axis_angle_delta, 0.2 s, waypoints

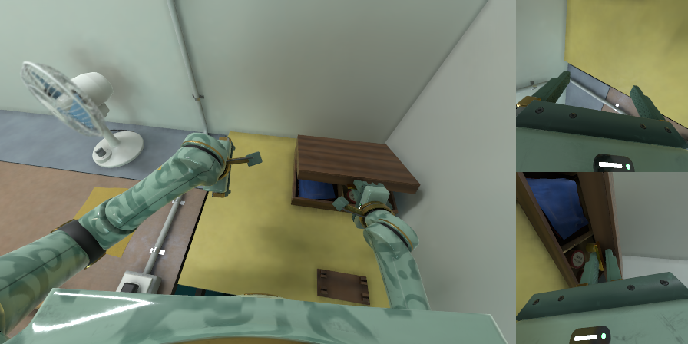R 436 -268 934, 87 -9 -49, 49 -4 87, 14. L 436 100 996, 53 -5 -85, -84 5 -53, 110. Base. Head 3 54. Camera 115 4 1440, 58 3 -81, 5 -100 0

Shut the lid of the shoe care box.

right position: -0.2 0.0 -0.6; rotation: -0.05 -1.00 -0.02 0.6; gripper: 1.4
left position: 0.0 0.0 0.0; gripper: 11.0
base: 0.0 0.0 0.0
head: 0.1 0.0
